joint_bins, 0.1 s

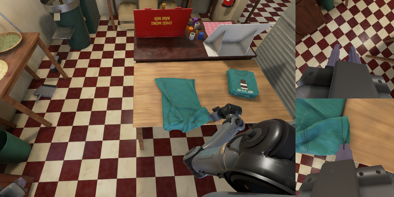R joints 11 -5 105 94 -40 -76 -46, 115 -629 820, 26 -19 -95, -35 -93 9, 3. L joints 14 7 -13 118 28 -96 -20, 556 223 1112, 57 -2 -82, -10 -99 -5, 28. Torso joints 557. Base. Head -52 58. Camera 203 -54 1676, 33 -42 -85, -79 -62 0

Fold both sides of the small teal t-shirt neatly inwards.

128 127 129 129 129 129 129 0 128 128 128 128 128 128 128 77 128 128 128 128 128 128
